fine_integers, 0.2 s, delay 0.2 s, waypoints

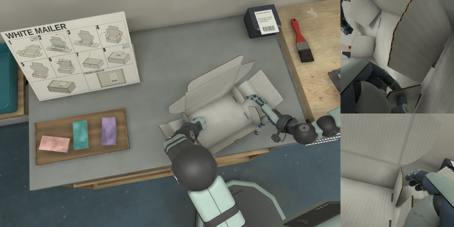R 458 -83 66, 28 53 -80, 96 -23 19, 81, tips 14 -29 91, 18 108 92, 3 108 93, -11 108 89. L 515 133 38, 40 13 -91, -6 99 11, 0, tips 14 -30 91, 16 -42 91, 6 -38 51, -9 -36 47. Base. Camera 307 310 1006, 29 -12 -95, -40 -92 -1
45791,-8287,6606,-21261,-17878,-8543,8060,1358,-2924,9112,1766,10791,9155,334,10812,9294,-1056,10848,8948,51502,13337,3776,-483,27171,1709,0,1398,-3009,9130,1621,-4163,9100,552,-3848,5064,-907,-3597,4671,0,0,0

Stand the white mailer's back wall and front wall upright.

47748,-8324,6817,-21386,-17712,-8297,8060,1214,-2910,9124,1752,10734,9212,339,10737,9380,-1052,10763,9029,51502,13337,3376,-449,27335,1577,0,1967,-5328,7510,2123,-2366,7249,537,-3765,5335,-910,-3600,4663,0,18,9
